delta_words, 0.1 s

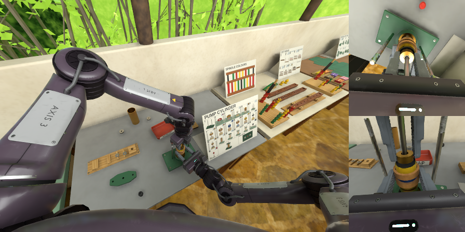R 37 611 298, -63 17 76, 77 0 64, 49. L 34 563 302, 0 100 0, 69 0 73, 29. Base. Camera 711, 0 74 67, 100 0 0

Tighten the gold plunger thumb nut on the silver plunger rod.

R down 1 tipaway 0 close 8 L right 1 down 1 cw 28 close 11 B500500500
